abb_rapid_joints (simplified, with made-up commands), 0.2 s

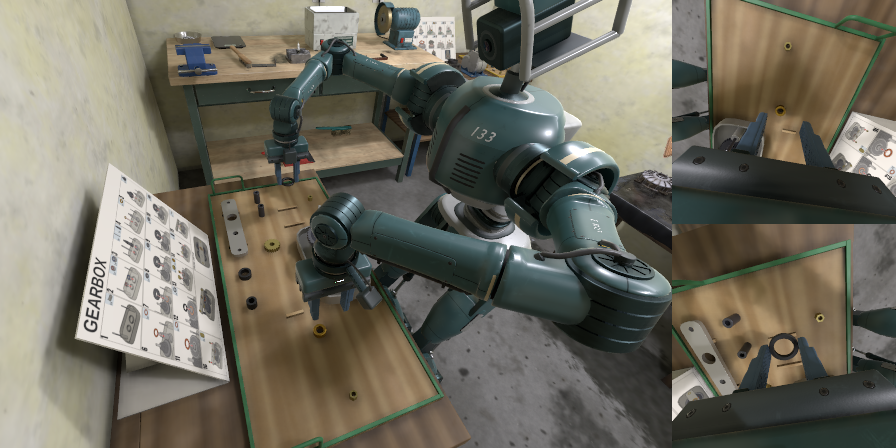R joints 103 59 -110 109 -86 80 -41, 432 -276 111, 0 0 -100, -100 0 0, 39. L joints 109 43 -109 97 -77 83 -38, 482 203 168, 0 0 -100, 100 0 0, 46. Torso joints 362. Base. Camera 622 505 676, -31 -67 -68, -93 36 7
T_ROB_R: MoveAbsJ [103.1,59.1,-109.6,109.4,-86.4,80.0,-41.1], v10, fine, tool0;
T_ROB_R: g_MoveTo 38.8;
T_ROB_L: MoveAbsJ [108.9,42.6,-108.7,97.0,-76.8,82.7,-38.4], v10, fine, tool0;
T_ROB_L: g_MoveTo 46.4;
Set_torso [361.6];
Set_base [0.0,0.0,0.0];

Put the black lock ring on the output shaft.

T_ROB_R: MoveAbsJ [104.0,53.0,-106.9,112.2,-84.2,81.7,-32.4], v300, fine, tool0;
T_ROB_R: g_MoveTo 0.0;
Set_base [-0.1,0.1,0.0];
